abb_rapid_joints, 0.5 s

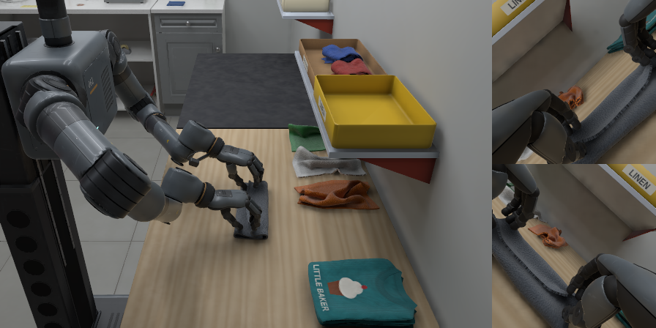R joints 64 66 -113 125 -20 -65 118, 491 -125 41, 36 -1 -93, 92 16 36, 19, tips 17 29 124, 25 65 125, 6 65 124, -14 65 121. L joints 9 36 -54 117 -23 -60 63, 506 64 41, 35 -1 -94, -92 18 -34, 20, tips 17 -28 124, 25 -65 124, 6 -65 124, -14 -65 121. Torso joints 681. Base. Camera 477 -1061 782, 1 86 -51, 100 -1 0
T_ROB_R: MoveAbsJ [63.5,66.0,-113.5,124.7,-19.6,-64.6,117.6], vmax, fine, tool0;
T_ROB_R: g_MoveTo 19.1;
T_ROB_R: Set_thumb [16.6,29.2,123.6];
T_ROB_R: Set_index [25.1,64.6,124.9];
T_ROB_R: Set_middle [5.6,65.0,124.5];
T_ROB_R: Set_ring [-14.2,65.0,121.2];
T_ROB_L: MoveAbsJ [8.8,36.3,-54.1,117.0,-23.1,-60.0,63.1], vmax, fine, tool0;
T_ROB_L: g_MoveTo 20.2;
T_ROB_L: Set_thumb [17.1,-28.5,123.7];
T_ROB_L: Set_index [25.2,-65.0,124.4];
T_ROB_L: Set_middle [5.6,-65.3,124.4];
T_ROB_L: Set_ring [-14.2,-65.5,121.2];
Set_torso [681.0];
Set_base [0.0,0.0,0.0];

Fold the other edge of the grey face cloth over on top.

T_ROB_R: MoveAbsJ [68.1,69.1,-114.6,130.5,-7.2,-60.6,112.8], vmax, fine, tool0;
T_ROB_R: g_MoveTo 26.9;
T_ROB_R: Set_thumb [16.6,25.5,123.8];
T_ROB_R: Set_index [25.3,68.5,124.8];
T_ROB_R: Set_middle [5.6,68.4,124.5];
T_ROB_R: Set_ring [-14.3,68.7,121.2];
T_ROB_L: MoveAbsJ [10.4,36.8,-53.0,122.2,-10.1,-68.9,57.1], vmax, fine, tool0;
T_ROB_L: g_MoveTo 27.7;
T_ROB_L: Set_thumb [17.1,-25.2,123.7];
T_ROB_L: Set_index [25.2,-68.4,124.4];
T_ROB_L: Set_middle [5.6,-68.3,124.4];
T_ROB_L: Set_ring [-14.3,-68.6,121.2];
